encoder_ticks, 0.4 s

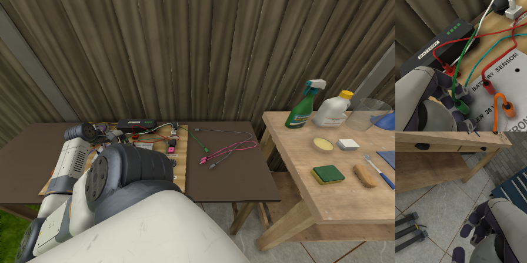R joints -46 70 68 124 79 -79 16, 392 -470 1092, 0 0 -100, 100 0 0, 6, tips 18 32 106, 18 62 108, 7 44 74, -10 40 66, -22 39 59. L joints -46 14 84 100 67 -69 -19, 35 683 868, 9 -8 -99, -66 -76 0, 11, tips 18 -31 125, 27 -69 127, 5 -44 121, -10 -43 56, -22 -42 51. Torso joints 731. Base. Head 58 43. Camera 93 71 1448, 38 62 -69, 85 -52 0
1529,2841,2816,3462,2945,1149,2225,6,18,32,106,18,62,108,7,44,74,-10,40,66,-22,39,59,1520,2212,3007,3181,2807,1264,1837,11,18,-31,125,27,-69,127,5,-44,121,-10,-43,56,-22,-42,51,731,0,0,2048,2713,2543

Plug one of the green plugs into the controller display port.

1529,2841,2816,3461,2946,1149,2224,7,18,31,106,18,62,107,7,44,74,-10,40,66,-22,39,59,1515,2217,3015,3185,2811,1257,1843,21,18,-21,126,27,-70,128,5,-45,122,-10,-43,56,-22,-42,51,731,0,0,2048,2711,2543
